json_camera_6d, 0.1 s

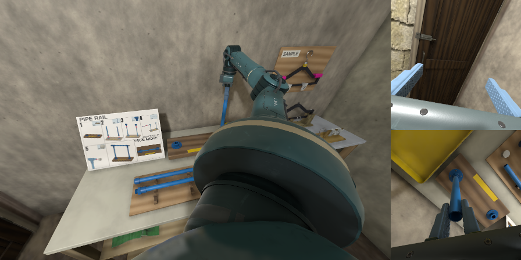R 170 -184 719, 0 80 59, -30 57 -77, 20. L -582 219 -204, -94 -14 31, 32 -65 69, 110. Base. Head -60 37. Camera 1441, 0 -80 -60
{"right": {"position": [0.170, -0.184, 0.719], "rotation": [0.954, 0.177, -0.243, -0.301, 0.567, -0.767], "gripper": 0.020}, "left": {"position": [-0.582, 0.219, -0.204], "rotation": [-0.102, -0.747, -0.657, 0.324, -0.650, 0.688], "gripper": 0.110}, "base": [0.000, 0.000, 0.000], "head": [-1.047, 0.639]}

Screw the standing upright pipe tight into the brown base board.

{"right": {"position": [0.170, -0.184, 0.719], "rotation": [0.693, 0.433, -0.576, -0.721, 0.408, -0.560], "gripper": 0.000}, "left": {"position": [-0.583, 0.219, -0.204], "rotation": [-0.103, -0.747, -0.657, 0.324, -0.650, 0.688], "gripper": 0.110}, "base": [0.000, 0.000, 0.000], "head": [-1.044, 0.640]}
